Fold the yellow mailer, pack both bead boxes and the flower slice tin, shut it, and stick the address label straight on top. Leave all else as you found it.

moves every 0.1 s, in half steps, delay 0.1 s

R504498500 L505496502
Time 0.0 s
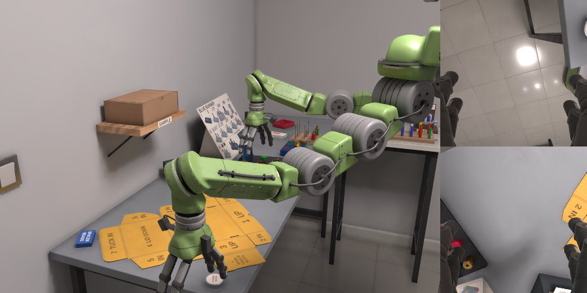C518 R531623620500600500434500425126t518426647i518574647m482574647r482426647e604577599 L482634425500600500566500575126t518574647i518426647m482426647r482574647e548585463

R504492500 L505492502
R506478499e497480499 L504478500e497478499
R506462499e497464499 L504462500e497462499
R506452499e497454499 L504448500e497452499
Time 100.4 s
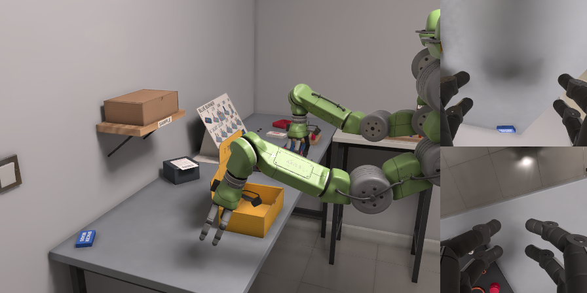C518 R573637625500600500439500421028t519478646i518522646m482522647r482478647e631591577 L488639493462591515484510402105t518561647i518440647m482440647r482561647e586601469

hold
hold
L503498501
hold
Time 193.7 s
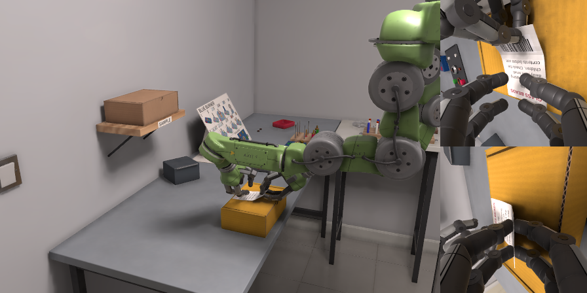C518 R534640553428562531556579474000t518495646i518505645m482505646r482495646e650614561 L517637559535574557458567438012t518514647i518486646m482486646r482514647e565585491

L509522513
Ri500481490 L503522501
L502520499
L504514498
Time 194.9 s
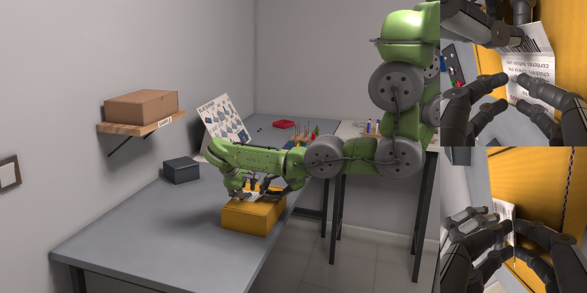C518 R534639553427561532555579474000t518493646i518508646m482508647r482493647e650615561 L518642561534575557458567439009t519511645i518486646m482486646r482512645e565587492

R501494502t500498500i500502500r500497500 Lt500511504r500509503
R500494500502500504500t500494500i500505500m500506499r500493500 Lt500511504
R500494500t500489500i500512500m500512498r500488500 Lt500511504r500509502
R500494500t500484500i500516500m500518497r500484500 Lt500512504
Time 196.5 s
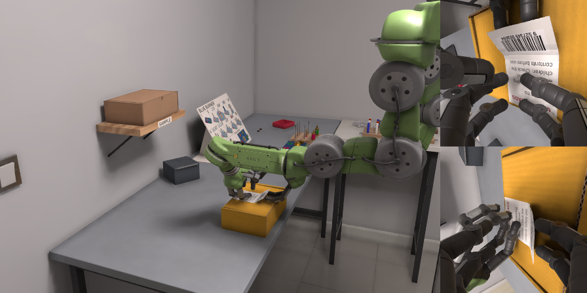C518 R533636554423555533549584476049t518468647i518533646m482534647r482468647e651615561 L518641561534574557457567439013t518515646i518486646m482486646r482515647e565587492

Rm500498500
hold
Lt499510503
hold
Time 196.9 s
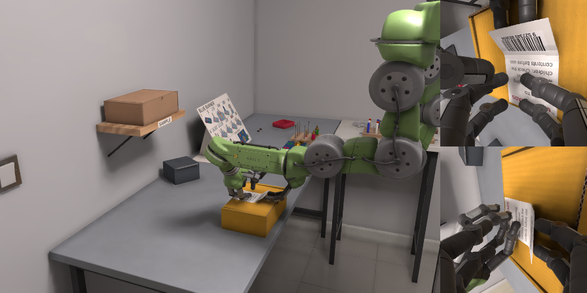C518 R533636554423555533550584476049t518468647i518533646m482532647r482468647e651615561 L518641561534574557457567439013t518515646i518486646m482486646r482515647e565587492

R498500501
R497502499
R497502499 Lt500509503
Lr500507502
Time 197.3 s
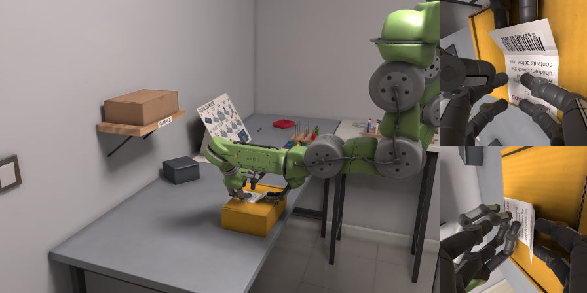C518 R532636554423555533549584476049t518468647i518533646m482532647r482468647e650615561 L518641561535574557457567439013t518515646i518486646m482486646r482515647e565587492

hold
hold
R509500496
R516498492 Lt499509503
R520498490
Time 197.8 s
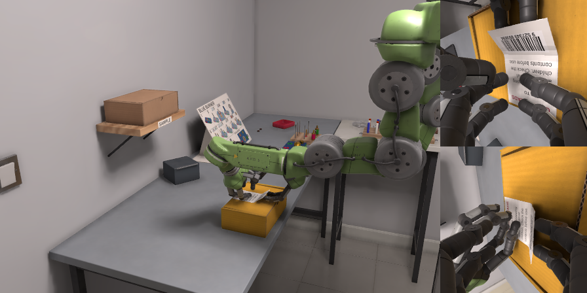C518 R533636553424555533550583476049t518468647i518533646m482532647r482468647e651615562 L518641561534575557457567439012t518514646i518486646m482486646r482514647e565587492

R518498491501500502500 L503508496t500508503r500508502
R512500496 L503500496
R504500498 L503490496t500508503
L503490496
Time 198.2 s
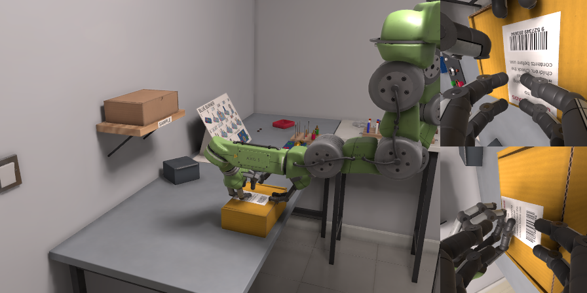C518 R536636552423554534549584476049t518468647i518533646m482532647r482468647e653615563 L518641561535575557457567439015t518517648i518486646m482486646r482517648e565586492

Lt500504501r500502500
Lt500501500r500496499
Lt500500499r500494498
Lt500498499
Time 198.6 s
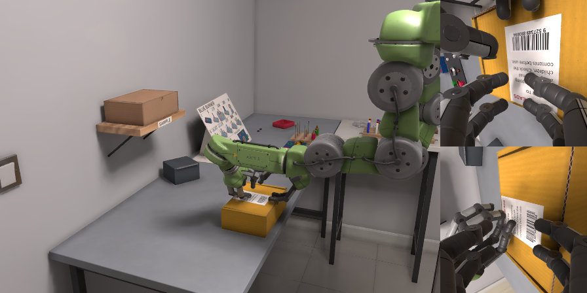C518 R536636552423554534549584476049t518468647i518533646m482532647r482468647e653615563 L518640561535574557458567439018t518520649i518486646m482486646r482519648e565586492

Lt500496499
R504500500 Lt500495499
Lt500496499r500499500
hold
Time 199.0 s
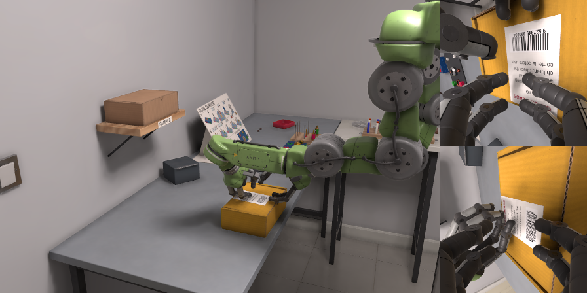C518 R536636552423554534549584476049t518468647i518533646m482532647r482468647e654615563 L518640561535574557458567439014t518516647i518486646m482486646r482515647e565586492

hold
R508482498496500493500 L504492498t500505499i500494500m500494500r500505500
R513466500492500484500 L505486497t500511500i500488500m500489501r500511500
R512464521491500478500 L507482496498500501500m500489500r500511500
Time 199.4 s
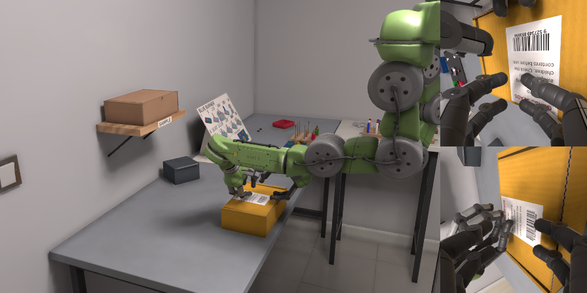C518 R538632552426560532554580474049t518468647i518533646m482532647r482468647e652614562 L518639561535574557458567439022t518519647i518481646m482481646r482519647e566586491

R511472548489500474500 L510486497493500504500m500493500
R511480572487500473500 L514490497484502512500
R513488589487500473500 L521498494474504520500
R515490598489500474500 L525500492469506522500e530506507
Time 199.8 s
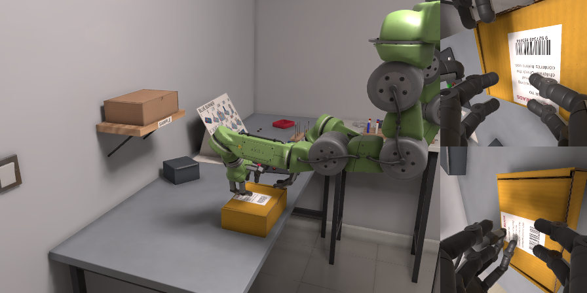C518 R540629566440576525568566468049t518468647i518533646m482532647r482468647e649610561 L521637559529583548452556432035t518526647i518474647m482474646r482526647e570584492

R514490596489500474500 L528500493465506524500e529516510
R511492595488502475500 L527500491465504524500e528518511
R511492595488502475500e470488506 L525502492465504524500e526510512
R511492595489500474500e437482527 L525504492465506524500
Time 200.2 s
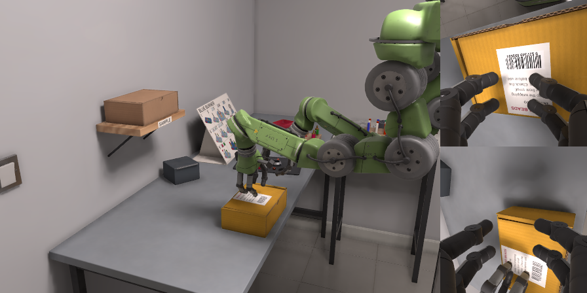C518 R544627587455587518579549462049t518468647i518533646m482532647r482468647e640606562 L526638557514596523442527423036t518526647i518474647m482474646r482526647e576587494

R510492587490500476500 L525504492467506523500
R507494555495500485500 L523508493472504520500
R504496518 L517512494478502515500
L511516495488502508500
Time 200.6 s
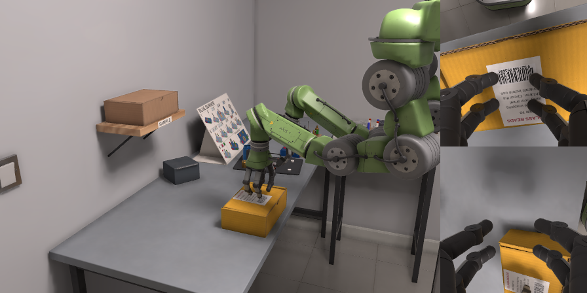C518 R545627599465593513584537461049t518468647i518533646m482532647r482468647e631603567 L529640555499600503437501422036t518526647i518474647m482474646r482526647e581588496

L505522497
L501524497
R501500497 L502524499500500500500
L500514500
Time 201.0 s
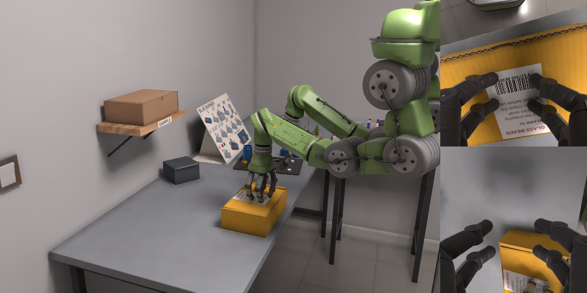C518 R545626599465593514584537461049t518468647i518533646m482532647r482468647e631603567 L530644555497600501437499423035t518526647i518474646m482475646r482526646e581589496

L502510499
L502494499m500499501
L498478501
L478472511
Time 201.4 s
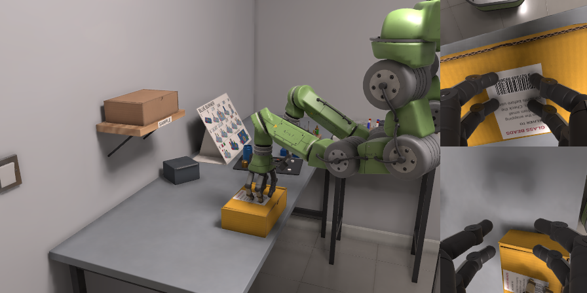C518 R545627599465593514584537461049t518468647i518533646m482532647r482468647e631603567 L530642555498600501437499423036t518526647i518474646m482474647r482526647e581589496

L460480518
L449490523
L447496524
L463508516
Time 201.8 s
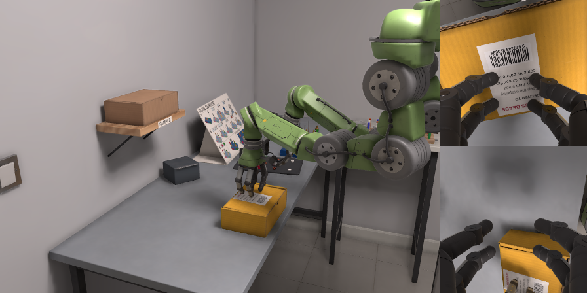C518 R545626599465593514584537461049t518468647i518533646m482532647r482468647e632603567 L519640560498600500437499423036t518526647i518474646m482474647r482526647e573585503

L485520505
L500524500
L504522498
hold
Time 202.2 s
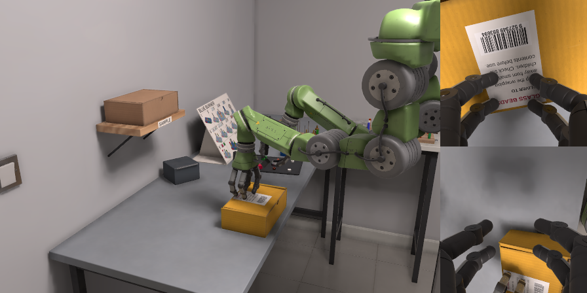C518 R545626599465593514584537461049t518468647i518533646m482532647r482468647e632603567 L517643561497600501437499423036t518526647i518474646m482474646r482527646e571587504

hold
L503494496
L502474495r500499500
L497454486504500498500
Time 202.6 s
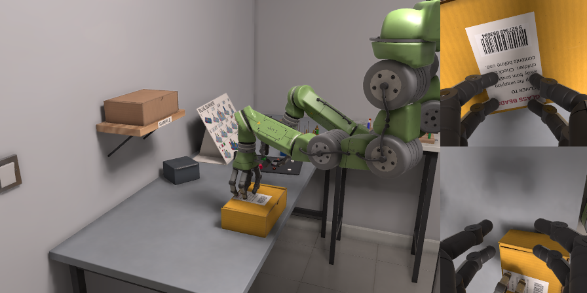C518 R545627599465593514584537461049t518468647i518533646m482532647r482468647e631603567 L517641561498600501437499423036t518526647i518474646m482474647r482526647e571586504

L497450468504500496500
L489452436509500491500
L481456411514500488500
L475458401516500488500e498500450
